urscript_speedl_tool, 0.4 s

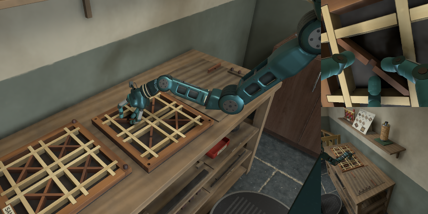R -137 707 863, -39 92 4, 92 39 0, 35, tips 0 -39 153, 17 10 152, -16 9 152. Base. Camera 745, 0 60 80, 100 0 0

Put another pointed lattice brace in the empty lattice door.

speedl(in_tool([0.076, 0.034, -0.097, -0.06, 0.04, 0.12]), a=5)
rq_move(208)
set_thumb([0.000, 0.020, -0.005])
set_index([-0.020, -0.011, -0.008])
set_middle([0.019, -0.011, -0.008])
set_base([0.000, 0.000, 0.000])
